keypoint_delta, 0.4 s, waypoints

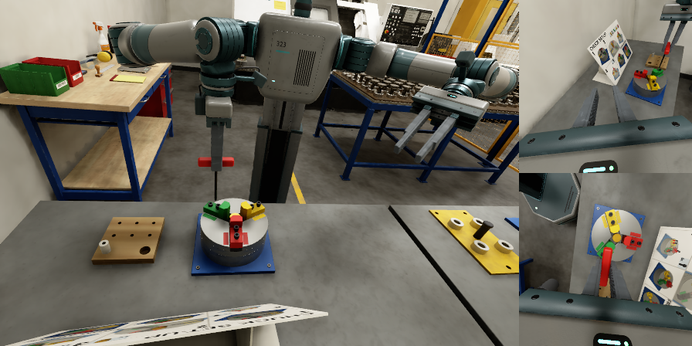R -65 320 501, 0 100 0, 18 0 -98, 17. L 343 215 458, -63 54 -55, -66 0 75, 32. Base. Camera 567, 7 56 83, 99 -12 0

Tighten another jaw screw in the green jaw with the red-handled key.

R507502497488501475509501529 L500500500 B500500500
